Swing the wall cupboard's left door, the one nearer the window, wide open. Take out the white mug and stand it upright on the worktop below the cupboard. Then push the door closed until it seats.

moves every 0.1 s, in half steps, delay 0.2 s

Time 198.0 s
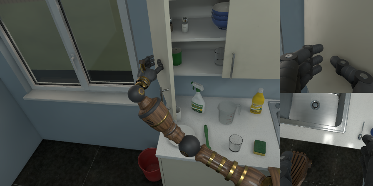C540 R763741395509591540600491498126t500425645i523574647m500574647r477574647e791700294 L499648484541493591591498459013t500516645i523485647m500485647r477485647e525715402

L552500550499500502500
L549498544499500502500t500502500
L544500541
L536502538500498500500t500501500
L533504539
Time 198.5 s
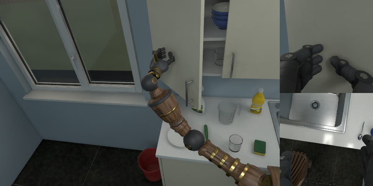C540 R764741396509591540600491498126t500425645i523574647m500574647r477574647e791700294 L515648500542495591591499458014t500517645i523485647m500485647r477485647e533716411

L535504540
L536502538500498500500
L537502537
L534502533
L528504532501498503500
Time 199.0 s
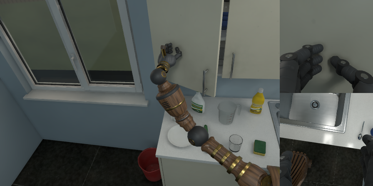C540 R764741395509591540600491498126t500425645i523574647m500574647r477574647e791700294 L524649510541495591591499459014t500517645i523485647m500485647r477485647e537717416

L524504531
L523504529500498500500
L526502524
L524500518
L523500515
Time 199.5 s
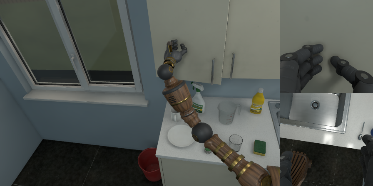C540 R763741396509591540600491498126t500425645i523574647m500574647r477574647e790697293 L532650519540496592592500460014t500517645i523485647m500485647r477485647e543717420

L522502514500498500500
L518502517
L518502517
L514500512
hold
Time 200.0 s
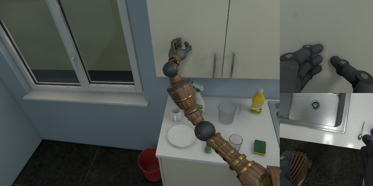C540 R763741396509591540600491498126t500425645i523574647m500574647r477574647e791699294 L538651523539496592592500461014t500517645i523485647m500485647r477485647e547718423

L503500502
hold
hold
L504500505
L503500502t500504500i500495500m500495500r500495500
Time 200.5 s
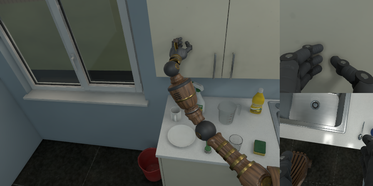C540 R763741396509591540600491498126t500425645i523574647m500574647r477574647e791700294 L538651524539496592592500461014t500517645i523485647m500485647r477485646e548718423

L498498487t500513501i500487500m500486500r500484501
L490496469t500521500i500480500m500480500r500479500
L478492442499502502500t500526500i500477500m500474500r500474500
L469488421t500528500i500473500m500473500r500473500
L466486414499502502500t500529500i500471500m500472500r500473500
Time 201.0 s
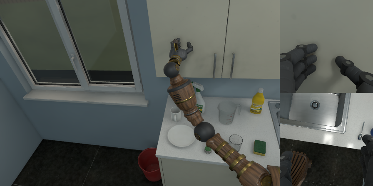C540 R764741396509591540600491498126t500425645i523574647m500574647r477574647e791700294 L538650520539496592592500461041t500530645i523471647m500471647r477470647e546719422

L473490425t500531499i500471499m500474499r500477500
L485492448497502501500t500524500i500479500m500481500r500480500
R502500501 L492494468t500515500
R500500504 L494498485t500506500i500493499m500491499r500491499
Lt500504499
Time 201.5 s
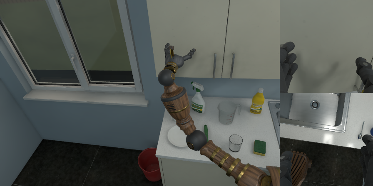C540 R764740395509591540600491498126t500425645i523574647m500574647r477574647e791700294 L531648501540498592592500460119t500570646i523431647m500433647r477432647e535723415

hold
Lt500503499m500499500
R503500499 Li500499500r500499500
hold
L501496494
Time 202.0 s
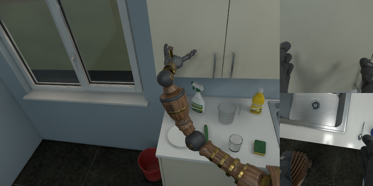C540 R763741396509591540600491498126t500425645i523574647m500574647r477574647e790697293 L530648501540498592592500460126t500575645i523427646m500426646r477427647e534723414

L504496497
L505498503
R500500500
L502500501
hold
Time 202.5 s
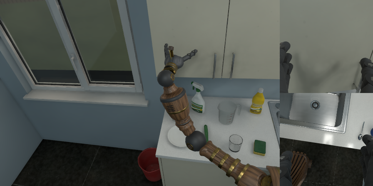C540 R764741396509591540600491498126t500425645i523574647m500574647r477574647e791700294 L531648500540498591591500460126t500576645i523426646m500426647r477426646e534723414

hold
hold
hold
hold
hold
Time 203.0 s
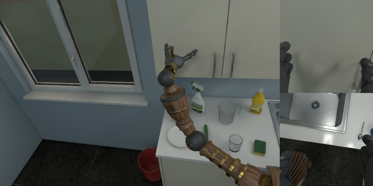C540 R763741395509591540600491498126t500425645i523574647m500574647r477574647e791700294 L531648500540498591591500460126t500576645i523426646m500426647r477426646e534723414

hold
hold
hold
hold
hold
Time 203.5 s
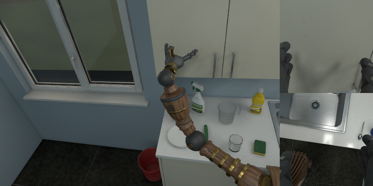C540 R763741395509591540600491498126t500425645i523574647m500574647r477574647e791700294 L531648500540498591591500460126t500576645i523426646m500426647r477426646e534723414

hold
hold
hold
